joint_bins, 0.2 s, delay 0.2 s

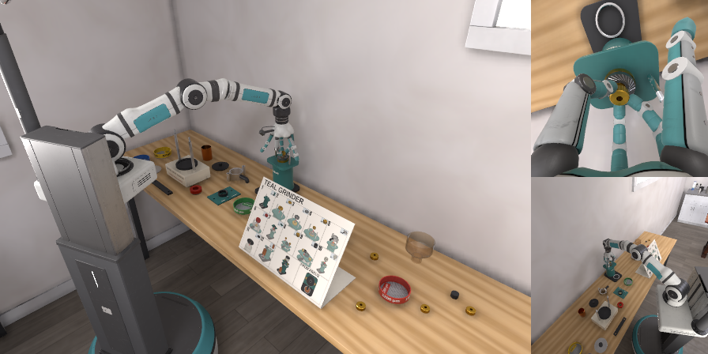R joints 39 64 45 0 70 -30, 631 -458 204, 0 -1 -100, 99 -16 0, 21, tips 0 -19 146, 95 -31 143, 11 15 146, -11 15 146, -91 -29 145. Torso joints 773. Base. Camera -813 -1011 983, 79 35 -51, 39 -92 -4

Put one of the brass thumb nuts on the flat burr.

128 130 127 128 128 128 10 128 128 128 128 128 128 128 128 128 128 128 128 128 128 128 128 128 128 128
